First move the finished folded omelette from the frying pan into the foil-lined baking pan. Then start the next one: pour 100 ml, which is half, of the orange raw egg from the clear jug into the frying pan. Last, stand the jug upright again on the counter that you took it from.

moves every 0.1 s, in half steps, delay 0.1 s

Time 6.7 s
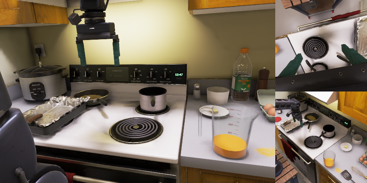C517 R469526408500600500404500527110e444430291

hold
R498508504500502500500
R496524511500506500500
R489546526500512500500
R481564542500520500500
R472574563500530500500
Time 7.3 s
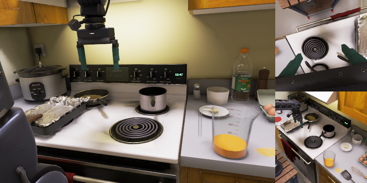C517 R467531411500600500405500531110e445429294

R465576581500538500500
R459570595500544500500
R456560605500548500500
R452550610500552500500
R452542613502554499500
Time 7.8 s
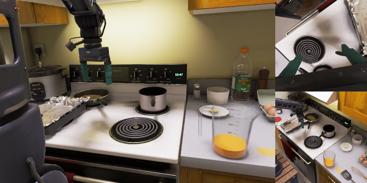C517 R459547430500600499419500559110e450429318

R449538613502558499500
R450534614503560500500
R449532615501560502500
R449530615501560502500
R449530615500560500500
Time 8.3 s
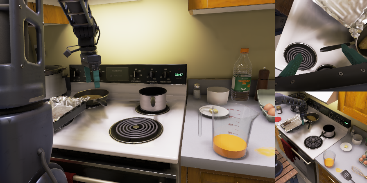C517 R448555456500600500453500588110e452433345

R451530616502560499500
R451530616502556499500
R450528617503554500500
R450530617501550502500
R449530615500548500500
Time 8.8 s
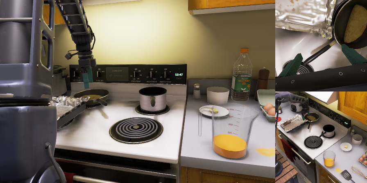C517 R437561482500600500496500600110e449443369

R452530610500542500500
R455526603502534499500
R465522583503526500500
R472516563503518500500
R483508538
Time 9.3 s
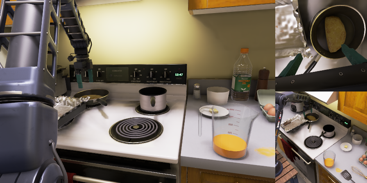C517 R427567504500600500523500597110e442456390

R493504518500504500500
hold
hold
R500500500500500500490
R503508508
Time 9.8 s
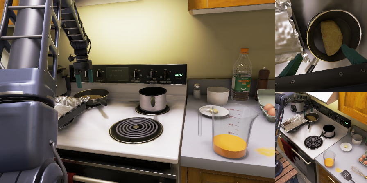C517 R425568508500600500527500596110e440459394

R507520520
R513540535500502500500
R518556544500504500500
R520574547
R518584544
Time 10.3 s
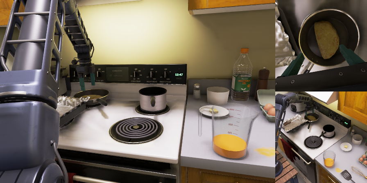C517 R428575514500600499528501596100e440464399

R513582530500502500500
R507570520
R503550508
R501536502502500499489
R500520500
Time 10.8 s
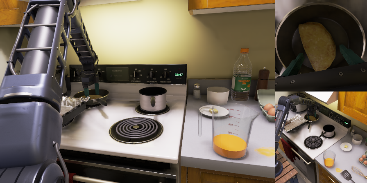C517 R430591519500600499529501596100e440473409

R500510500
hold
R500500500
R500500500500500500484
hold
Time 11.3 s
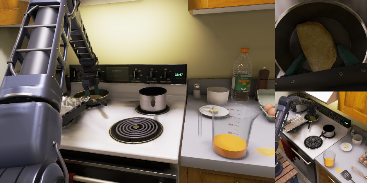C517 R430593519500600500529500596078e440474410

R500500500500500500497
hold
hold
hold
R500500500500500500490
hold
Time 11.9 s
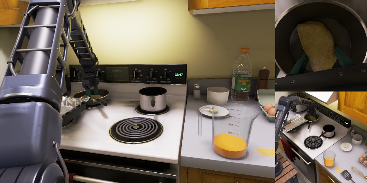C517 R430593519500600500529500596062e440474410

R500500500500500500497
hold
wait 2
R500494500
R500486500
R500472500
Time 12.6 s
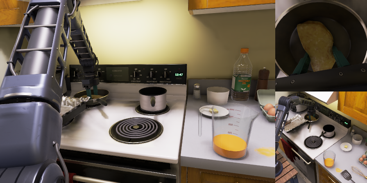C517 R430593519500600500529500596060e440474410

R500462500e510486487
R499458498e510484487
R500464500e509486488
R500476500e501492492
R500488500
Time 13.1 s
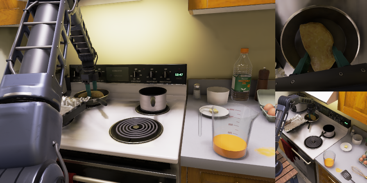C517 R430585519501600500529500596059e441471408

hold
hold
hold
R500482500
R500462500500496500500
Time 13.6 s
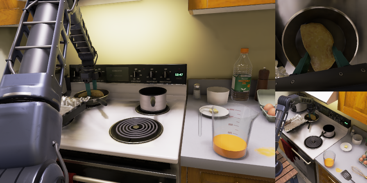C517 R430584519500600500529500596059e441471407

R498436497501484502500
R496422491501472502500
R489422478500462500500
R479432468500456500500
R473448457500454500500
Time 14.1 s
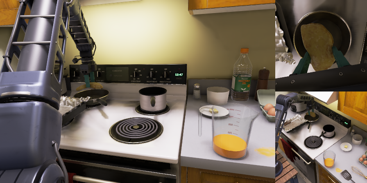C517 R428571517500600500512500599059e443466402

R473464453498452501500
R469480448497452500500
R469490448499452498500
R468494447500454500500
R469496448500454500500
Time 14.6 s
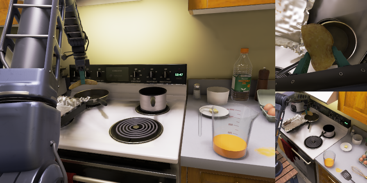C517 R422565506501600500475500597059e444458394

R470498450498454501500
R470500450498452501500
R472500449500452500500
R470500450500452500500
R469498448500454500500
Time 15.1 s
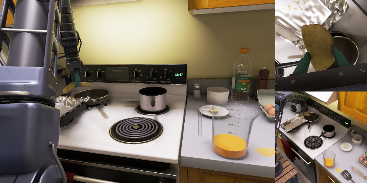C517 R415564495500600500442500582059e445453386

R469498448498454501500
R467498445500454500500
R464498442500452500500
R463500437500454500500e508480467
R461502434498454501500
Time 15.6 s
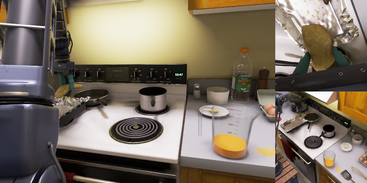C517 R408564483500600500417500555059e446448379

R459516428498460501500
R458528429500466500500
R468536447500480500500
R480536470
R493526488
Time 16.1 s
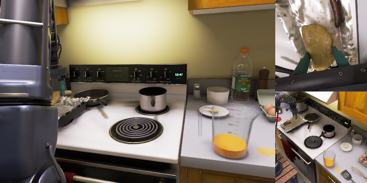C517 R400569469500600500405500533059e446444373

hold
hold
hold
R500514500
R500532500
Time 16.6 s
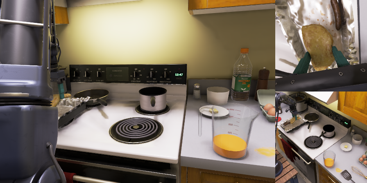C517 R400572468500600500405500532059e446445374

R500560500
R500578500
R499580498
R499570498
R500552500
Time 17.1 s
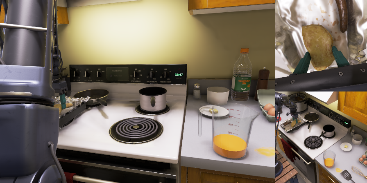C517 R400586468500600500405500533059e445449380

R500538500
R500522500
R500510500500498500532
R500504500
R500502500
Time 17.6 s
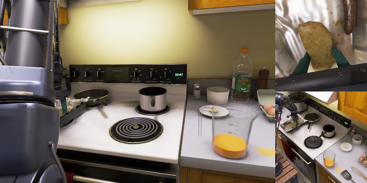C517 R400593468500600500405500532059e444452384

hold
hold
hold
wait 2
R500480500
R500458500
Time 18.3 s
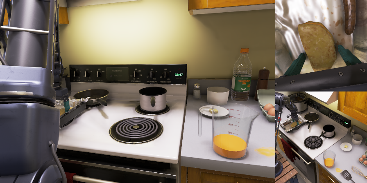C517 R400593468500600500405500532091e444452385

R503422498
R511396494
R532380483496494501500
R557382473491488502500
R591406458487480502500e550462426
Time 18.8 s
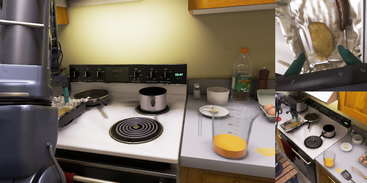C517 R403574466500600499405500530091e446446375

R611434445484474505500
R631464438481470504500
R634482433478466504468
R639490432476464501500
R640494431473462500500
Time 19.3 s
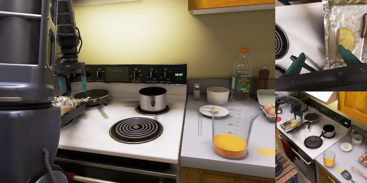C517 R429562454498599485400500509091e456439360

R641494432472460499500
R641494432470458497500
R643494431471456494500
R644492433471454491500
R644494433471454491500
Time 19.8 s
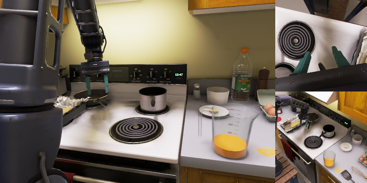C517 R460560439508594466403500477059e463437354

R645494434472454489500
R648494435472456486500
R648492435474456485500
R647494436475456483500
R648494437477458482500e516496478
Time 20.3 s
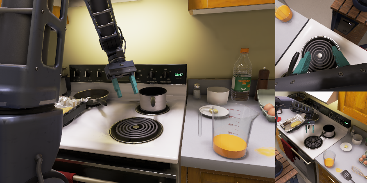C517 R492559424529584454416499446059e467436351

R646494439478460481500e517496475
R649494439481462482500
R646496441484464482500
R644498443487466482500
R635498447490470483500
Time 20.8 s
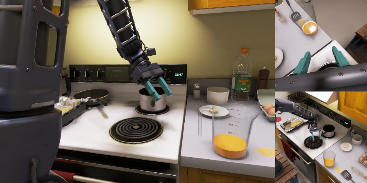C517 R525558411552572454435499424059e470435345

R623500451492476486500
R596500461494482489500
R567500473497488492500
R538500487
hold
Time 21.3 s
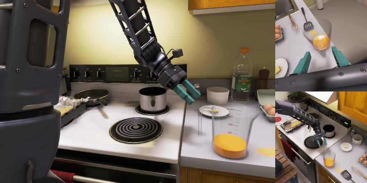C517 R547558401565565459447500415059e472434341

hold
hold
R505512496500498500500
R510526493
R520548487500498500500
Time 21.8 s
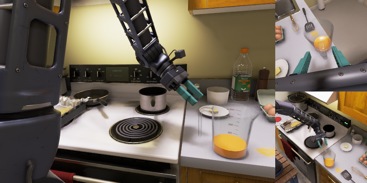C517 R549559401565564460448500415059e473435342

R526566485500498500500
R534582479500496500500
R536590478500496500500
R532584479
R525570484e549526536
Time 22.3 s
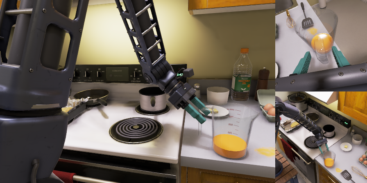C517 R555575397566564461449500414059e480438349

R517550490
R514534492
R508520497
R505510496
hold
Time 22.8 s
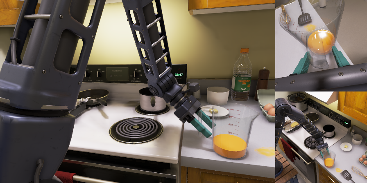C517 R559584395566564461450500414059e488443355

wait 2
R500500500500500500460
R500500500500500500460
R500500500500500500460
hold
R498500501500500500460
R500500500500500500464
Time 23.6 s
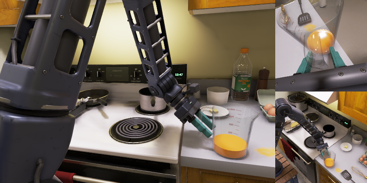C517 R559585395566564461450500414036e488443355

hold
hold
hold
hold
R500494500
R500482500
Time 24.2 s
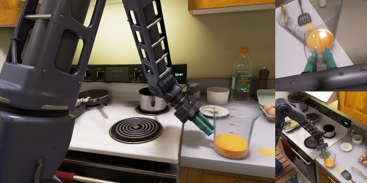C517 R559585395566564461450500414021e488443356

R500472500
R500466500
R500472500
R500482500
hold
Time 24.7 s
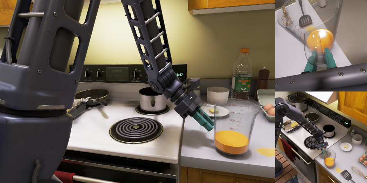C517 R559580395566565462450500414021e486441352

R500496500498500497500
hold
hold
hold
R494484505
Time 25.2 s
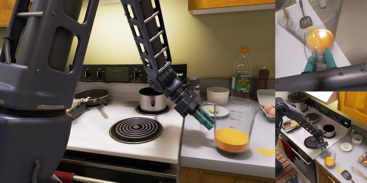C517 R559579395566564461450500414021e485441352

R487468510499502498500
R476446515500510497500
R469432518499520496500
R457424522499532498500
R446426525499540498500
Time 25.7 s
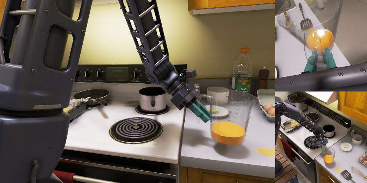C517 R556572397564564458445500417021e481439349

R437434527499544498500
R434446529499546498500
R434456529499546498500
R434464529499546498500
R433468527499546498500
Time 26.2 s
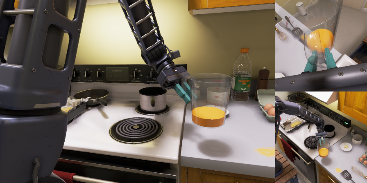C517 R543558403547564439421500439021e478439351

R434472529499546498500
R436476528499546498500
R437480529497546500500
R440480530497546500500
R441482531497546500500
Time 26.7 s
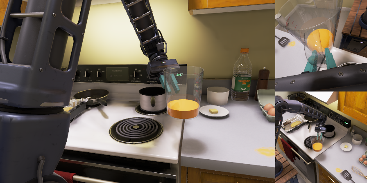C517 R528552409523564427404501471021e479441357

R443482535499546498500
R446484535499546498500
R449482538499546498500e516514521
R451484541497546500500
R455484543497546500500
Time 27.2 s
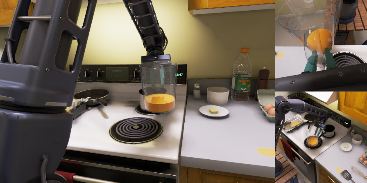C517 R515549416496564424400501506021e481443362

R459486545498546501500
R461486549500546500500
R464488552498546501500
R469490555497546500500
R473490557497548500500
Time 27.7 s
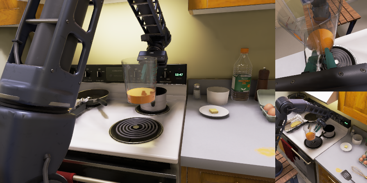C517 R506545427469564430409500541021e483446366

R477492560497548500500
R481492562500546500500
R487496562500546500500
R491494564500546500500
R495496566498548501500
